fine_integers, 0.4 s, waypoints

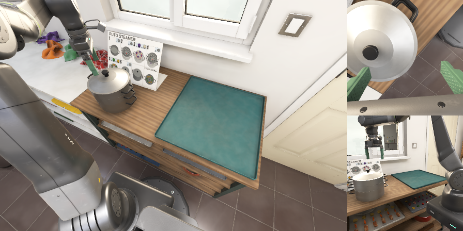R 375 -450 1094, 0 0 -100, -63 78 0, 110. Base. Camera -143 -71 1446, 21 -55 -81, -93 -36 0
37520,-44952,109367,-10511,29603,24,10968,0,0,0

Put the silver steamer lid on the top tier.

done
